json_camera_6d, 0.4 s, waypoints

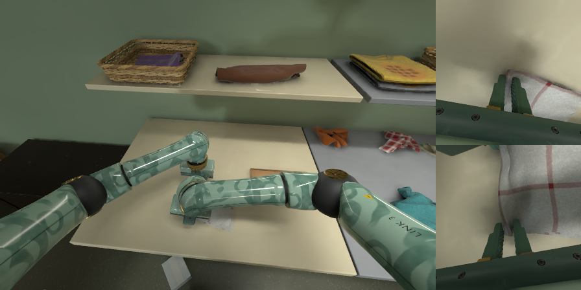R -97 229 567, -22 53 82, 97 20 13, 18. L -72 144 656, -3 69 73, 99 9 -5, 11. Base. Head 6 46. Camera 1406, 0 -70 -72
{"right": {"position": [-0.097, 0.229, 0.567], "rotation": [0.094, -0.825, 0.558, 0.971, 0.200, 0.131], "gripper": 0.018}, "left": {"position": [-0.072, 0.144, 0.656], "rotation": [0.100, -0.720, 0.687, 0.995, 0.090, -0.050], "gripper": 0.011}, "base": [0.000, 0.000, 0.000], "head": [0.101, 0.800]}

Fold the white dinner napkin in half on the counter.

{"right": {"position": [-0.095, 0.231, 0.569], "rotation": [0.096, -0.823, 0.560, 0.979, 0.181, 0.098], "gripper": 0.017}, "left": {"position": [-0.072, 0.146, 0.658], "rotation": [0.099, -0.719, 0.688, 0.995, 0.091, -0.049], "gripper": 0.009}, "base": [0.000, 0.000, 0.000], "head": [0.101, 0.801]}
